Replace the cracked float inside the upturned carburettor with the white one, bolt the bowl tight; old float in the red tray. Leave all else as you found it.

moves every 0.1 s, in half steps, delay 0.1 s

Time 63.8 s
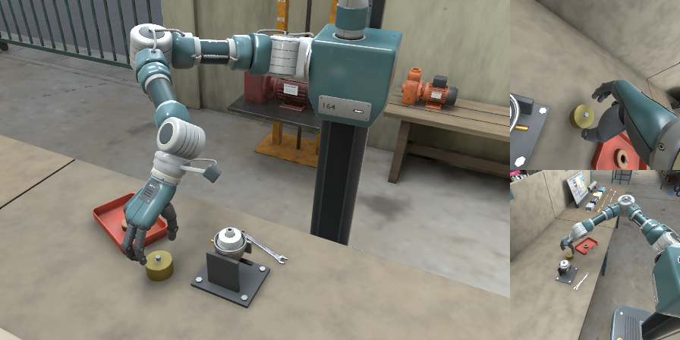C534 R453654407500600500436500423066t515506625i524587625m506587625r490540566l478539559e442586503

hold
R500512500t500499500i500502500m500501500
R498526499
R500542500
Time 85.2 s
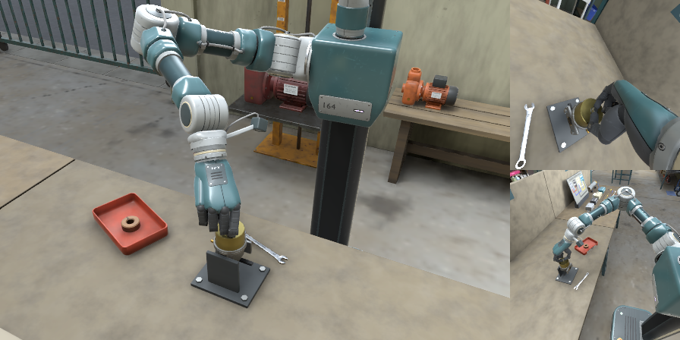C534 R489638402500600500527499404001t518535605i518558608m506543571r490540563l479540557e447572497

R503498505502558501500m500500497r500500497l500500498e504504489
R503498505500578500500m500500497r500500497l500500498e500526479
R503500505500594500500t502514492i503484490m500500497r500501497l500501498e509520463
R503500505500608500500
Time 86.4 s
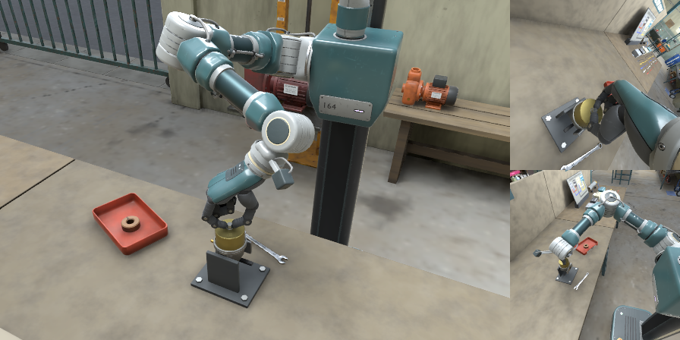C534 R490638403500600500401500514001t517535606i518557609m506544563r490542556l478542551e474568464

R506500502501616498500
R506500502501614498500
R504500501503614499500
R504500499502614501500e524536476
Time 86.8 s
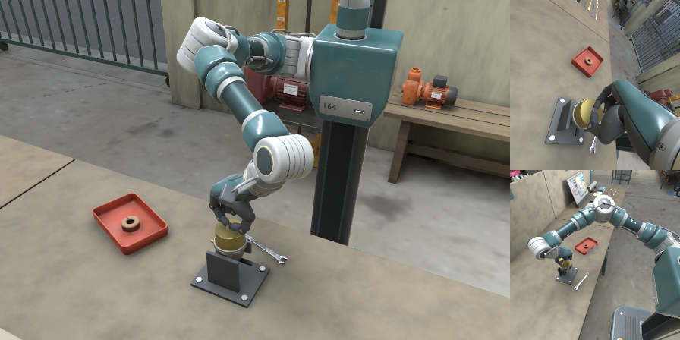C534 R491638403500600500441500581002t517535606i518557609m506545563r490543556l478542551e482573457

R504500499500614500500e516524484
R502500501500614500500
R502500501500614500500
R500500500500616500500
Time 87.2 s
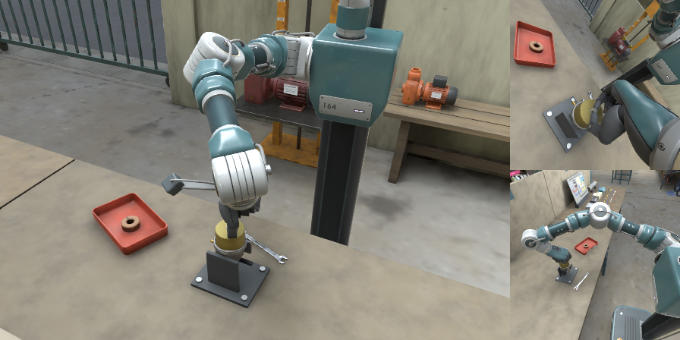C534 R492638402500600500517500599002t517534606i518557609m506545563r490543556l478542551e482578455

R500500500498616499500e443504535
R499500502498616499500
R499500502500614500500
R499498502500614500500
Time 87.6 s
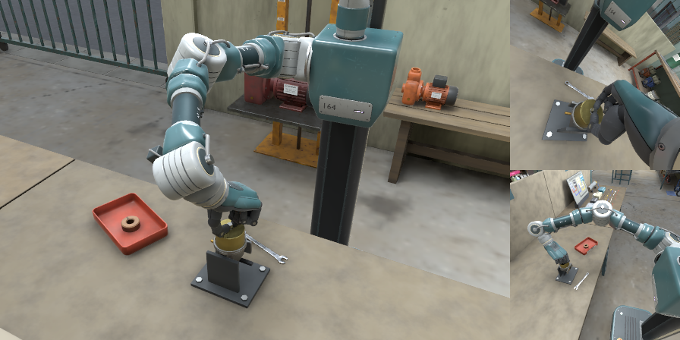C534 R491638401500600500582500557002t517534606i518557609m506545563r490543556l478542551e469577465

R499498504500616500500
R499498504498616499500
R498498506497616501500
R498500506497616501500e456464587
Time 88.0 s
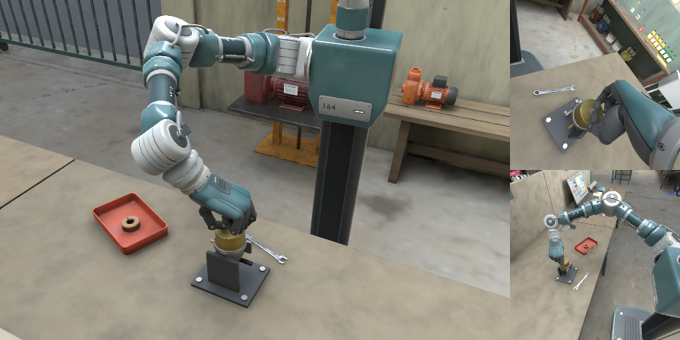C534 R490638401500600501598500481002t516534606i518557609m506545563r490543556l478542551e456570482

R500500506497614501500
R500500506498604499500
R502500507497566501500
R503500505497528501500
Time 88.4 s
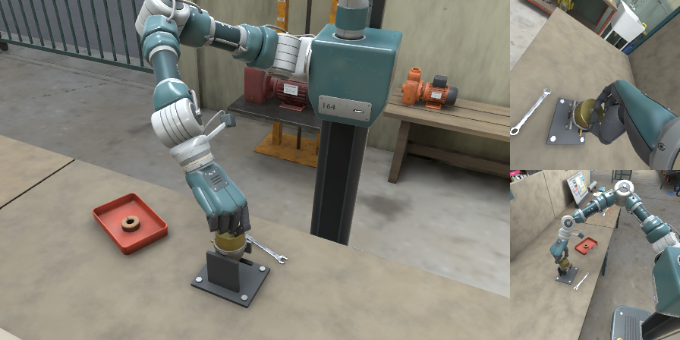C534 R490638401501600501560500420001t516535606i518557609m506545563r490543556l478542551e456558493

hold
hold
R505500506499496502500t503511494i503488493
R505500506499492502500t501504498i501496498
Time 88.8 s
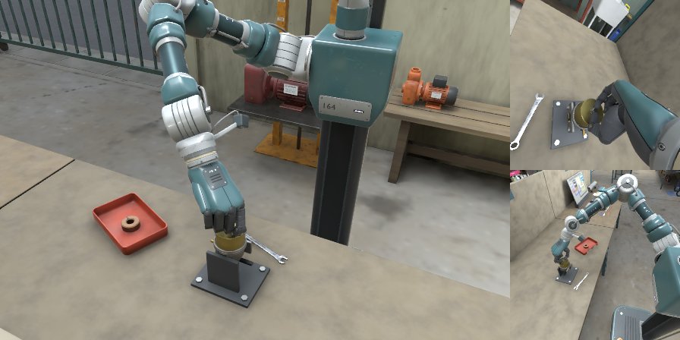C534 R489638401501600500555500416001t517535606i519557609m506545563r490543556l478542551e456557493

R506500506500482500500t499499500i498500500
R506498506500466500500t500497501i495502500e473554494
R506500502499432502500t501497501i499502500e470588476
R504500499499400502500t500497500i499502499
